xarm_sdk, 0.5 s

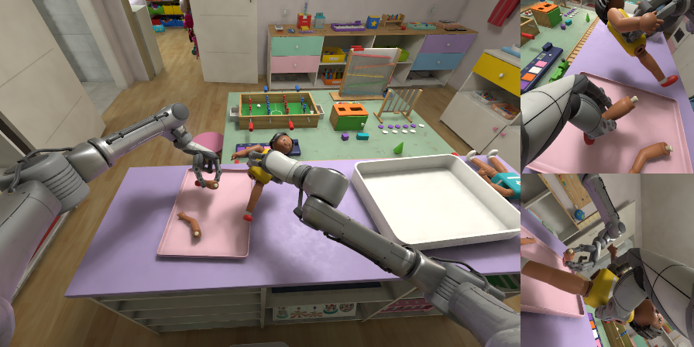R 622 -35 897, 61 30 -73, 35 73 59, 66, tips 12 9 134, 25 91 135, 7 91 135, -11 47 61. L 645 144 825, -64 -4 -76, -41 86 30, 17, tips 16 -33 134, 26 -67 135, 7 -66 135, -11 -47 60. Base. Head -3 46. Camera 137 -4 1389, 69 -4 -72, -5 -100 0
right.set_servo_cartesian([622.3, -35.0, 896.6, 141.0, 19.9, 139.0])
right.set_gripper_position(539)
right.move_thumb(11.7, 8.5, 133.8)
right.move_index(25.2, 90.5, 135.4)
right.move_middle(6.7, 90.5, 135.2)
right.move_ring(-11.2, 46.8, 60.5)
left.set_servo_cartesian([644.7, 144.0, 824.9, 158.7, -34.9, -141.8])
left.set_gripper_position(143)
left.move_thumb(15.7, -33.0, 133.8)
left.move_index(25.7, -67.3, 135.3)
left.move_middle(7.3, -66.1, 135.2)
left.move_ring(-10.7, -47.1, 60.1)
base.move(0.0, 0.0, 0.0)
head.move(-3.0, 45.8)

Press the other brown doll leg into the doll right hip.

right.set_servo_cartesian([617.2, -25.1, 899.3, 153.7, 28.2, 133.9])
right.set_gripper_position(418)
right.move_thumb(17.7, 48.4, 125.8)
right.move_index(24.0, 72.8, 133.5)
right.move_middle(6.4, 73.7, 131.9)
right.move_ring(-11.1, 46.2, 60.4)
left.set_servo_cartesian([624.3, 125.5, 834.6, 133.9, -39.5, -103.2])
left.set_gripper_position(24)
left.move_thumb(19.5, -66.4, 119.9)
left.move_index(23.1, -50.2, 128.9)
left.move_middle(5.9, -50.7, 127.9)
left.move_ring(-10.7, -46.4, 60.5)
base.move(0.1, 0.0, 0.0)
